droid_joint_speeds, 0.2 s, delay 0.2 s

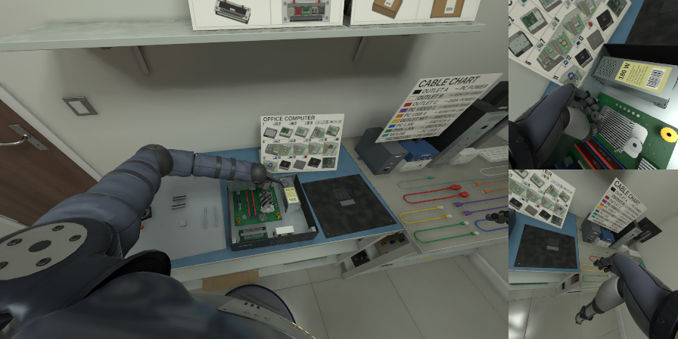R joints 82 101 -73 129 -101 64 -149, 409 -409 374, 0 0 -100, 100 0 0, 96, tips 15 -12 123, 21 106 124, 4 106 125, -13 107 122, -28 104 102. L joints 62 35 -96 91 36 -57 73, 550 142 64, -13 1 -99, -99 3 13, 20, tips 16 -29 123, 23 -64 125, 6 -63 124, -10 -42 56, -22 -41 51. Torso joints 820. Base. Camera 121 29 728, 60 24 -76, 37 -93 0

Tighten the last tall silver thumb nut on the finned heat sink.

[0.01, 0.00, 0.01, 0.02, 0.00, 0.02, 0.02, 0.00, 0.000, 0.000, 0.000, 0.000, 0.000, 0.000, 0.000, 0.000, 0.000, 0.000, 0.000, 0.000, 0.000, 0.000, 0.000, -0.18, -0.48, 0.54, -0.58, 0.41, -1.11, 1.41, 0.77, 0.000, 0.000, 0.005, 0.000, 0.000, 0.000, 0.001, -0.007, 0.005, 0.000, -0.002, 0.005, 0.000, 0.004, 0.006, -0.001, 0.000, 0.000, 0.00]
